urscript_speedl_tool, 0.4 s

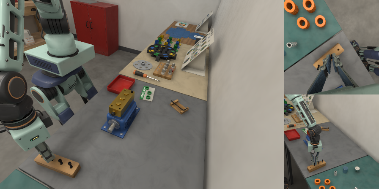R -262 472 218, 0 100 1, -75 0 66, 8. Base. Camera 541, 7 64 76, 99 -10 0

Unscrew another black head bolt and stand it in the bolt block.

speedl(in_tool([0.000, 0.001, 0.011, 0.00, 0.00, 0.00]), a=5)
rq_move(245)
set_base([0.000, 0.000, 0.000])
